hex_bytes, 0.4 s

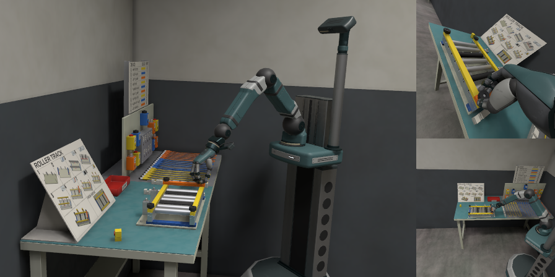R -3 534 1796, 5 98 -16, -88 -3 -48, 16, tips 12 30 123, 24 58 124, 5 64 125. Base. Camera 628, 1 19 98, 100 -4 0

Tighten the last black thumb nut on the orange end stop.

7F48037FF80292B9A4FD0800800800800800800800800800800800800
